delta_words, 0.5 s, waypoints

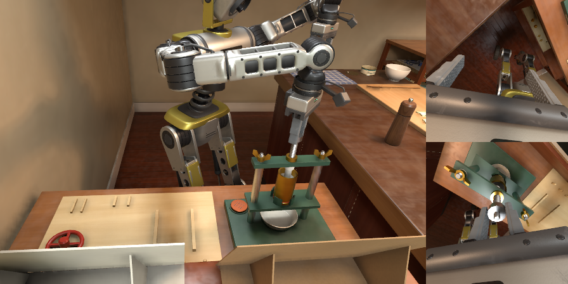R 231 372 631, 0 100 0, -58 0 -81, 29. L 406 292 1079, 0 100 0, -69 0 -72, 110. Base. Camera 703, 3 54 84, 100 -5 0

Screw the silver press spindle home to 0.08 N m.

R left 1 cw 63 close 10 L right 0 B500500500
